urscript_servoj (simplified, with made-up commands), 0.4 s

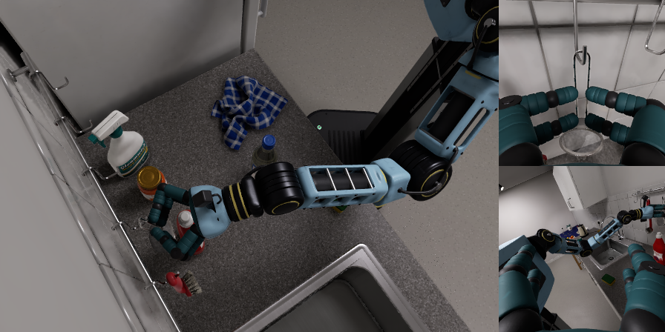R joints 40 27 -17 116 120 -77 76, 362 -14 519, -29 96 -7, 89 24 -39, 112, tips 19 -66 131, 19 66 131, -19 66 131, -19 -66 131. L joints 20 39 11 86 -155 35 -83, 655 555 352, 93 29 -20, 30 -95 -1, 7, tips 19 11 108, 19 -12 108, -19 -11 108, -19 11 108. Torso joints 848. Camera 528 683 1004, -5 -35 -93, -100 -2 6
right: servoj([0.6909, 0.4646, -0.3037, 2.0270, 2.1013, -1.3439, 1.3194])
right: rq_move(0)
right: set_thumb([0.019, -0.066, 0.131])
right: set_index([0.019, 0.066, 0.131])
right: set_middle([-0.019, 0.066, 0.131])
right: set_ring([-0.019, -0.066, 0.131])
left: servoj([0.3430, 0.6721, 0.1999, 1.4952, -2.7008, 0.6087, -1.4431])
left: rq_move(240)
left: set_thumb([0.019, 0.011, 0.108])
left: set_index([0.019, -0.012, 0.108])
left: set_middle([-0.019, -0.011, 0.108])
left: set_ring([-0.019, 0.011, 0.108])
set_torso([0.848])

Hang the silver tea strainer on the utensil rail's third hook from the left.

right: servoj([0.6874, 0.4654, -0.3033, 2.0279, 2.1012, -1.3440, 1.3168])
left: servoj([0.3301, 0.6324, 0.2002, 1.4378, -2.7354, 0.4291, -1.4572])
left: rq_move(255)
left: set_thumb([0.019, 0.005, 0.105])
left: set_index([0.019, -0.002, 0.101])
left: set_middle([-0.019, -0.001, 0.099])
left: set_ring([-0.019, 0.001, 0.100])
set_torso([0.849])
